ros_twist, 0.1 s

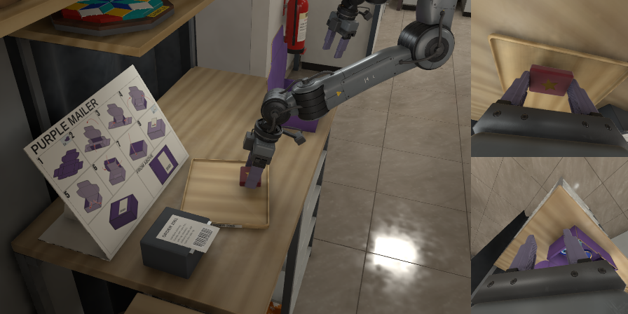R 322 -129 160, 21 2 -98, -83 54 -16, 50. L 358 500 49, 24 10 -97, -38 92 0, 69. Base. Camera 16 1374 771, 33 -74 -58, -91 -41 1

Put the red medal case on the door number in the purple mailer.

right_twist: {linear: {x: 0.000, y: 0.000, z: 0.000}, angular: {x: 0.00, y: 0.00, z: 0.00}}
right_gripper: {position: 0.050}
left_twist: {linear: {x: -0.018, y: -0.131, z: 0.153}, angular: {x: -0.02, y: -0.06, z: -0.09}}
left_gripper: {position: 0.065}
cmd_vel: {linear: {x: 0.000, y: 0.000}, angular: {z: 0.00}}
